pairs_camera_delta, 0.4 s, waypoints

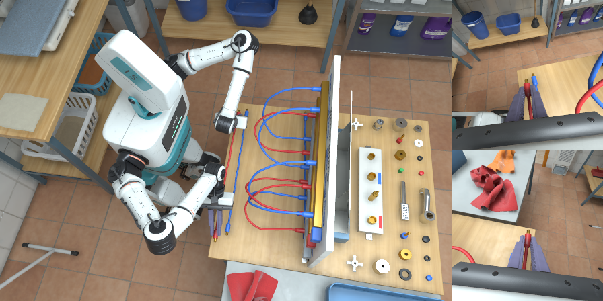R -39 306 1291, 0 90 43, -99 -6 13, 16. L 51 -152 1507, 22 -22 95, 97 17 -18, 16. Base. Camera 2159, -8 -43 -90

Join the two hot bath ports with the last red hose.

R: position x=+17 y=-96 z=-43 rotation rx=-1.0 ry=-6.3 rz=-16.8 grip=-16 | L: position x=+47 y=-41 z=-25 rotation rx=-4.5 ry=+9.4 rz=+15.3 grip=-15 | base forward=+0 left=+0 turn_left=+0.0
